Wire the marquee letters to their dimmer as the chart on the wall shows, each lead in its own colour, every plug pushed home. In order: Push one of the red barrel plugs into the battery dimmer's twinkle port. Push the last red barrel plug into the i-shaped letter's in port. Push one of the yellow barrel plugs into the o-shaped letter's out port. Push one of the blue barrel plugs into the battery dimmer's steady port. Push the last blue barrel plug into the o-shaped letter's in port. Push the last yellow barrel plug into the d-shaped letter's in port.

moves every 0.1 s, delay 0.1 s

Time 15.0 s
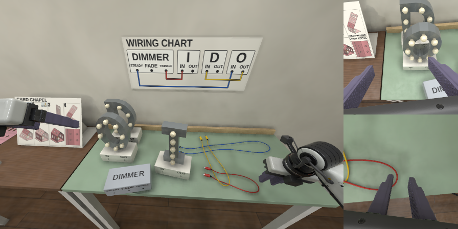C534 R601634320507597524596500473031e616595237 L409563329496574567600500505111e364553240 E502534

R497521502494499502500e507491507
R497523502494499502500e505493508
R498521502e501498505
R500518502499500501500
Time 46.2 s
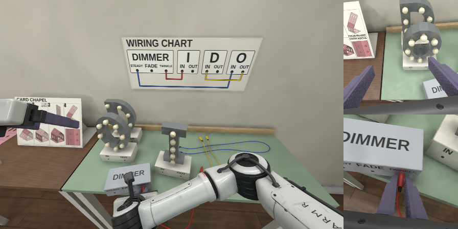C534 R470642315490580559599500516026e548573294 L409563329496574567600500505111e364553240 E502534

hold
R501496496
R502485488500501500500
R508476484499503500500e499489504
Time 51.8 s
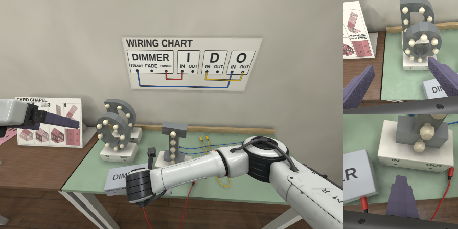C534 R489636323513585551597499476000e553564298 L409564329496574567600500505111e364553240 E502534

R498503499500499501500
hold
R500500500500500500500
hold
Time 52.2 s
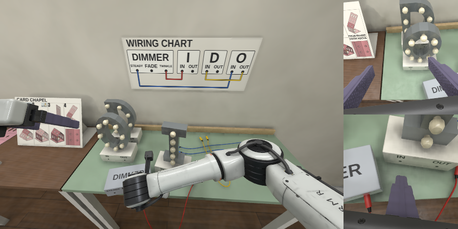C534 R488637323513585551597500477000e553565297 L409563329496574567600500505111e364553240 E502534

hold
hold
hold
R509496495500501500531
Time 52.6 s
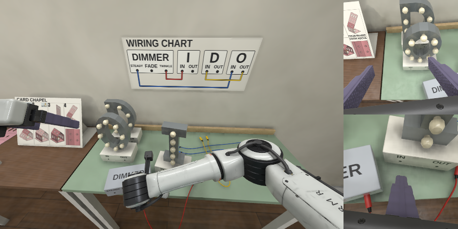C534 R488637323513585552597499477000e553565297 L409563329496574567600500505111e364553240 E502534

R519492489500503500500
R529490486500504500500
R536491486501505500500e525484505
R541494491501507500500e527482504
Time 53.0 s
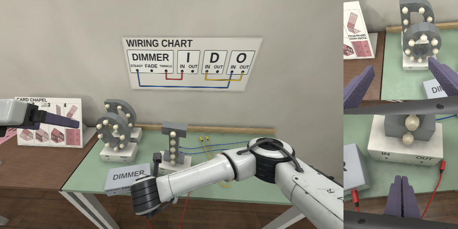C534 R500633317515584552596500472023e562561299 L409563329496574567600500505111e364553240 E502534

R544498496500508499500
R544502501500507499500
R541504505500507499500
R532504505500506499500
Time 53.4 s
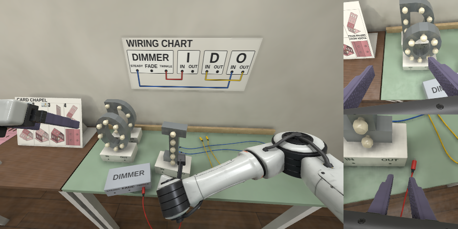C534 R517633317520584551593500463031e573559298 L409564329496574567600500505111e364554240 E502534

R522503504500504500500
R511502502
hold
R500500500
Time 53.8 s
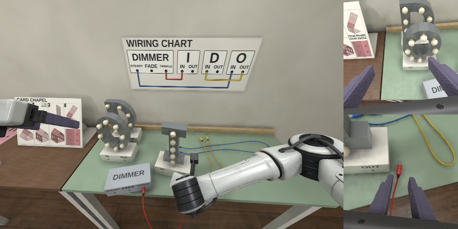C534 R525634318522584549591501458031e582559296 L409564329496574567600500505111e364553240 E502534

hold
R500501501500500499495
R502506504502497500500
R504512508505493501500
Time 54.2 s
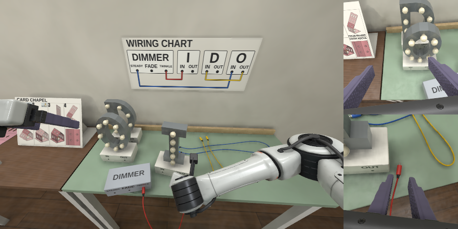C534 R525635319522583551592501460028e582560296 L409564329496574567600500505111e364553240 E502534

R506517511506491501500
R506519512506490501500e512503495
R506518512504493501500e509502496
R504515511502496501500
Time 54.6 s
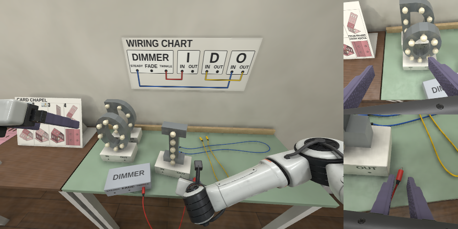C534 R527642323514579559596504471026e586561295 L409564329496574567600500505111e364553240 E502534

R502511508
R501508506
hold
R500501500
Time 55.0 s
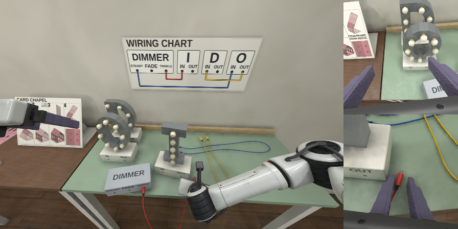C534 R528647327512579560596505474026e588562294 L409564329496574567600500505111e364553240 E502534

R500501500
hold
R500501500500500500474
hold
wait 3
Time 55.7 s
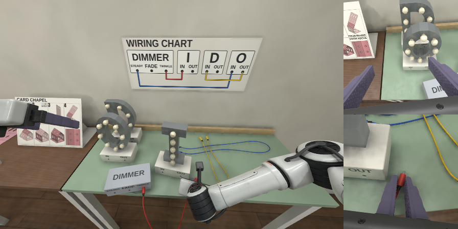C534 R528647327513579560596505473012e588562294 L409564329496574567600500505111e364553240 E502534

hold
R500499499
R499489494
R496478489
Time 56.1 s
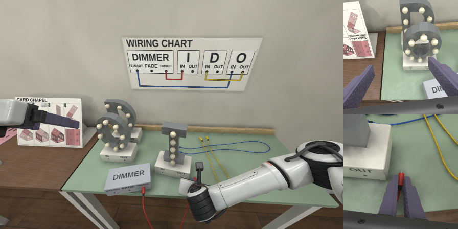C534 R528647327512579560596505474011e588562294 L409564329496574567600500505111e364553240 E502534

R483474486500500499500
R468477485e468495512
R456485490500499498500
R449492496
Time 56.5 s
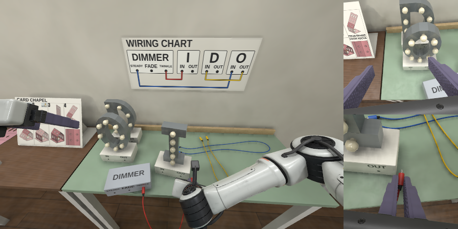C534 R518636320513579561596504474011e576560298 L409563329496574567600500505111e364553240 E502534

R446497500499499499500
R447501503499498499500
R453508508500497499500
R462514512500497499500
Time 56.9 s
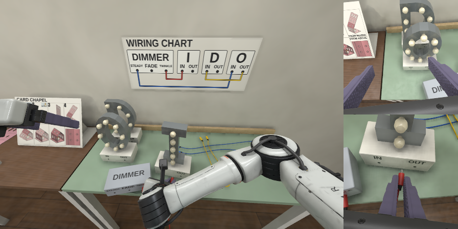C534 R495635321514579560597501476011e554564298 L409563329496574567600500505111e364553240 E502534

R480516513
R495515512500499500500
R501510508
hold
